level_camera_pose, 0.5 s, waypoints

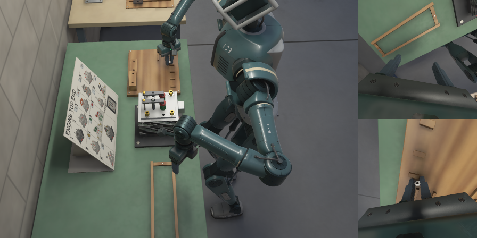R -40 1367 1451, 0 100 0, -85 0 -52, 15. L 26 1171 727, 0 100 1, 61 -1 79, 82. Base. Camera 1382, 1 79 62, 100 -1 0
R490842613500600500415500448015 L506793432500600501561499579082 B500500500

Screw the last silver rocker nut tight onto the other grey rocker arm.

R489835607500600501420500439009
